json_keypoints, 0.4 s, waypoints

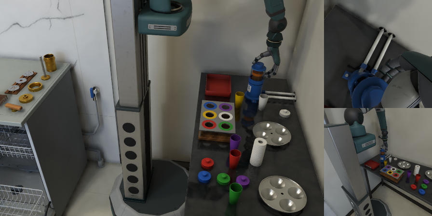R 502 147 1024, -58 15 -80, 78 -19 -60, 68, tips 16 6 124, 21 88 125, 4 89 125. Camera 242 -1271 1766, -13 80 -58, 99 16 0
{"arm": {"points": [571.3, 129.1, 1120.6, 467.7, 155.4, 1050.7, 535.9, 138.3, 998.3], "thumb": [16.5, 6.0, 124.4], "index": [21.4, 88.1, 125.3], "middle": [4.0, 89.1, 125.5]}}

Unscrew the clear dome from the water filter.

{"arm": {"points": [552.8, 198.7, 1120.6, 474.6, 134.7, 1046.4, 519.3, 171.6, 1002.8], "thumb": [15.1, 19.4, 123.8], "index": [21.0, 77.2, 125.3], "middle": [4.1, 84.2, 125.2]}}
